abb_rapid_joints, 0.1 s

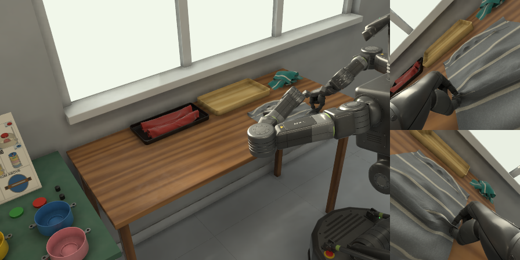R joints 97 23 -89 130 50 -102 102, 418 -25 16, -1 -1 -100, 100 0 -1, 0, tips 16 39 123, 16 54 124, 6 45 63, -10 43 56, -22 42 51. L joints 86 67 -76 139 50 -82 72, 437 226 16, 0 0 -100, -100 0 0, 0, tips 16 -38 123, 17 -54 124, 7 -45 63, -10 -43 56, -22 -42 51. Torso joints 146. Base. Camera -542 1259 937, 71 -44 -55, -56 -82 -6
T_ROB_R: MoveAbsJ [97.3,23.4,-89.3,130.0,49.5,-101.8,102.0], vmax, fine, tool0;
T_ROB_R: g_MoveTo 0.0;
T_ROB_R: Set_thumb [15.7,39.3,122.7];
T_ROB_R: Set_index [16.5,54.3,123.8];
T_ROB_R: Set_middle [6.3,44.9,62.6];
T_ROB_R: Set_ring [-9.9,42.9,55.9];
T_ROB_R: Set_little [-21.8,41.8,50.9];
T_ROB_L: MoveAbsJ [85.8,67.1,-75.9,138.9,49.6,-81.9,71.9], vmax, fine, tool0;
T_ROB_L: g_MoveTo 0.0;
T_ROB_L: Set_thumb [15.8,-37.6,123.2];
T_ROB_L: Set_index [16.8,-53.8,124.4];
T_ROB_L: Set_middle [6.9,-45.3,63.1];
T_ROB_L: Set_ring [-10.1,-42.8,55.9];
T_ROB_L: Set_little [-21.8,-41.7,51.0];
Set_torso [146.2];
Set_base [0.0,0.0,0.0];

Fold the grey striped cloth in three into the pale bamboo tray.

T_ROB_R: MoveAbsJ [98.9,23.6,-87.0,129.4,52.1,-102.3,100.6], vmax, fine, tool0;
T_ROB_R: Set_thumb [15.8,47.0,120.2];
T_ROB_R: Set_index [17.5,47.1,121.2];
T_ROB_R: Set_middle [6.2,44.9,63.0];
T_ROB_R: Set_ring [-10.3,42.5,55.9];
T_ROB_R: Set_little [-21.2,41.1,51.1];
T_ROB_L: MoveAbsJ [88.1,66.8,-74.0,138.4,53.2,-83.6,70.7], vmax, fine, tool0;
T_ROB_L: Set_thumb [15.9,-46.7,120.0];
T_ROB_L: Set_index [17.9,-44.8,121.1];
T_ROB_L: Set_middle [6.9,-45.4,63.1];
T_ROB_L: Set_ring [-10.2,-43.0,55.5];
T_ROB_L: Set_little [-21.2,-40.9,51.7];
Set_base [0.0,0.1,0.0];
